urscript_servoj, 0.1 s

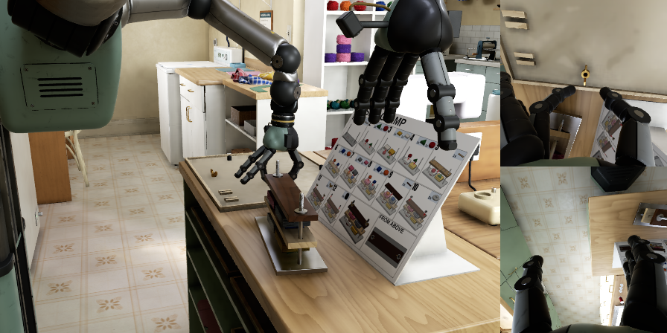R joints 150 56 -139 113 -83 29 45, 455 -371 343, 0 0 -100, 0 100 0, 126, tips 0 -75 145, 23 74 147, 0 74 147, -23 74 147. L joints 99 37 -127 93 -61 9 -35, 530 263 63, -7 0 -100, 100 1 -7, 37, tips 0 35 145, 23 -102 129, 0 -20 147, -23 -100 131. Torso joints 813. Base. Camera 96 -875 461, 29 91 -28, 95 -30 0
servoj([2.6163, 0.9713, -2.4235, 1.9743, -1.4484, 0.5049, 0.7935]) # right
rq_move(0) # right
set_thumb([0.000, -0.075, 0.145]) # right
set_index([0.023, 0.074, 0.147]) # right
set_middle([0.000, 0.074, 0.147]) # right
set_ring([-0.023, 0.074, 0.147]) # right
servoj([1.7341, 0.6467, -2.2127, 1.6207, -1.0621, 0.1566, -0.6098]) # left
rq_move(180) # left
set_thumb([0.000, 0.035, 0.145]) # left
set_index([0.023, -0.102, 0.129]) # left
set_middle([0.000, -0.020, 0.147]) # left
set_ring([-0.023, -0.100, 0.131]) # left
set_torso([0.813])
set_base([0.000, 0.000, 0.0000])

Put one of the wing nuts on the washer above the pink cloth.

servoj([1.7340, 0.6455, -2.2114, 1.6218, -1.0626, 0.1564, -0.6072]) # left
rq_move(207) # left
set_thumb([0.000, 0.023, 0.145]) # left
set_middle([0.000, -0.018, 0.147]) # left
set_ring([-0.023, -0.103, 0.129]) # left
set_base([0.000, 0.000, -0.0003])
